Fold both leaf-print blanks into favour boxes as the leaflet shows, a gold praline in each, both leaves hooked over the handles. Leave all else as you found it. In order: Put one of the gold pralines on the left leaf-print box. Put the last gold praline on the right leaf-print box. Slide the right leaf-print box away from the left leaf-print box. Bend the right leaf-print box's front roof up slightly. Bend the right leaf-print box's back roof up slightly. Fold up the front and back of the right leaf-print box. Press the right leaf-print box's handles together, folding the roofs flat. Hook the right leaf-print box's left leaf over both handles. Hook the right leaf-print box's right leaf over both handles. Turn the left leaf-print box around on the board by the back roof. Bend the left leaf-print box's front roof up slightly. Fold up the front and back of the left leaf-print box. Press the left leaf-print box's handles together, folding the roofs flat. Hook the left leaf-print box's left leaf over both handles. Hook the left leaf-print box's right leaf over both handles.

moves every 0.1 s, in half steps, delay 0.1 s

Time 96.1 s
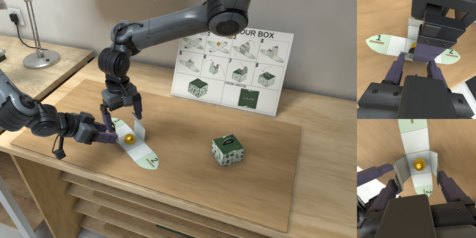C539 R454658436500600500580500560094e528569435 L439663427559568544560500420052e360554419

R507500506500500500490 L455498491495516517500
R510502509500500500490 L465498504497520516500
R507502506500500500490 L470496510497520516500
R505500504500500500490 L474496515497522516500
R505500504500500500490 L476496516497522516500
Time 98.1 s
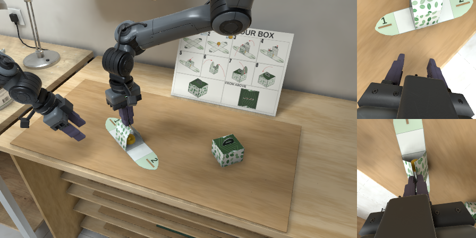C539 R456659438499600500580501560008e530568435 L420661431546587517521508403052e348540441

hold
hold
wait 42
R500506500 L496502513499512504460
R500510500 L494506527498524508460
R500512500 L493506538498526508460
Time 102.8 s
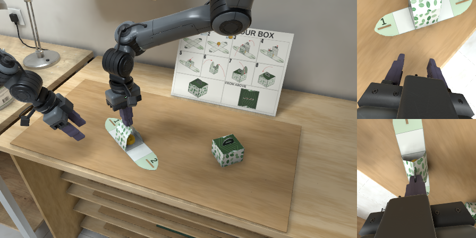C539 R456659438499600500580501560003e530568435 L420661433545588514515508401052e348540442

R500514500 L492504533496526505500
R498514499 L490504533496528507472
R500512500500500500506 L493504531498526508500
R500508500 L496502520499516504500
L498502508
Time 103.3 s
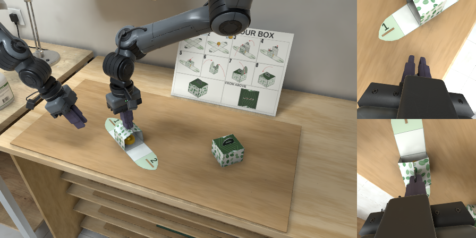C539 R456663438500600500580500560003e529569435 L418663442541591501490506401012e347536452

R499506498 L500504513498512499500
R500512500502500501500 L503506524498522501500
R501512502512500508500 L502508534499528502500
R499508502522500517500e545494516 L503508530499528502500
R502506499525500520500e549488523 L505508531500526500500
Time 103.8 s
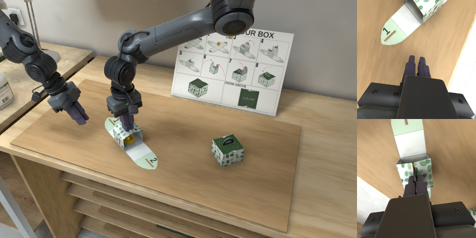C539 R456665438493599509580500560007e534568436 L418664448540592492470505405010e349537457

R501504498527500521500 L503508532498526501500
R501502496527500521500 L501508532498528501500
R503500497527500521500e520480525 L505508533498528499500
R502500499527500521500e509484519 L507510533498526499500
R501500496527500523500e502494509 L508512536498526501500
